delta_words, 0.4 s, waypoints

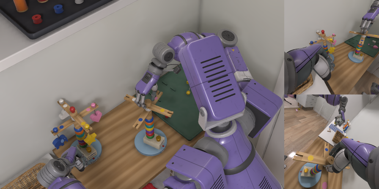R -40 1052 957, -1 100 0, -76 -1 -65, 37, tips 15 21 124, 23 73 126, 6 73 126, -10 40 66. L -269 1076 684, 47 87 18, 35 0 -94, 0, tips 21 -44 81, 17 -48 125, 6 -44 74, -10 -40 66. Base. Camera 1344, -4 72 69, 100 6 0

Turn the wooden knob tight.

R left 1 down 1 tipaway 1 ccw 51t500500500i500500500m500500500r500500500 L down 1 tipaway 0t500500500i500500500m500500500r500500500 B500500500
